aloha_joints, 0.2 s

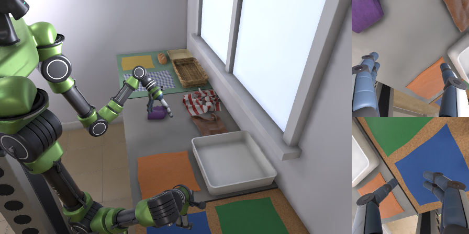R joints 32 8 122 59 -105 115, 506 -332 153, 32 12 -94, -47 -84 -27, 53, tips 0 -35 145, 12 35 146, -12 34 146. L joints 25 11 118 52 -102 130, 522 301 141, 15 -16 -97, 64 -74 22, 126, tips 0 74 146, 12 -73 147, -12 -73 147. Torso joints 552. Base. Camera 338 -842 975, 19 78 -60, 97 -24 -1
[0.438, 0.197, 2.067, 0.903, -1.784, 2.270, 1.00, 0.000, 0.074, 0.146, 0.012, -0.073, 0.147, -0.012, -0.073, 0.147, 0.555, 0.147, 2.136, 1.029, -1.832, 2.002, 0.42, 0.000, -0.035, 0.145, 0.012, 0.035, 0.146, -0.012, 0.034, 0.146, 0.552, 0.000, 0.000, 0.000]

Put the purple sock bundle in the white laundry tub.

[0.508, 0.202, 2.043, 0.730, -1.685, 2.368, 1.00, 0.000, 0.074, 0.146, 0.012, -0.073, 0.147, -0.012, -0.073, 0.147, 0.554, 0.147, 2.136, 1.028, -1.831, 2.002, 0.42, 0.000, -0.035, 0.145, 0.012, 0.035, 0.146, -0.012, 0.034, 0.146, 0.552, 0.000, 0.000, 0.000]
